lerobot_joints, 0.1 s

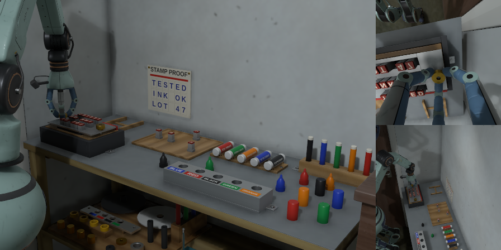R joints -45 24 111 -11 39 -8, 306 323 85, 0 0 -100, 50 87 0, 21, tips 0 -18 146, 16 9 146, -16 10 146. Torso joints 239. Base. Camera -410 -1071 517, 65 70 -29, 74 -68 1
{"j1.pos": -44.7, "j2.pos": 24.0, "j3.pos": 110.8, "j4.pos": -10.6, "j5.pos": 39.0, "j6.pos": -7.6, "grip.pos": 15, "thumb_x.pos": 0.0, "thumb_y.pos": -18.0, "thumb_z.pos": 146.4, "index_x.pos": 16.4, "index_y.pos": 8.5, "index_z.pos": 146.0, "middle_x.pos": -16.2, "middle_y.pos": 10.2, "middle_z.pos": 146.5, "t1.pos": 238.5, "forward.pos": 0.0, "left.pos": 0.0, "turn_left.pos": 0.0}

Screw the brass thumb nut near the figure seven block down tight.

{"j1.pos": -44.6, "j2.pos": 24.1, "j3.pos": 110.7, "j4.pos": -10.5, "j5.pos": 39.0, "j6.pos": 17.6, "grip.pos": 6, "thumb_x.pos": 0.0, "thumb_y.pos": -19.0, "thumb_z.pos": 146.4, "index_x.pos": 17.4, "index_y.pos": 8.5, "index_z.pos": 146.0, "middle_x.pos": -17.2, "middle_y.pos": 10.2, "middle_z.pos": 146.5, "t1.pos": 238.5, "forward.pos": 0.0, "left.pos": 0.0, "turn_left.pos": 0.0}
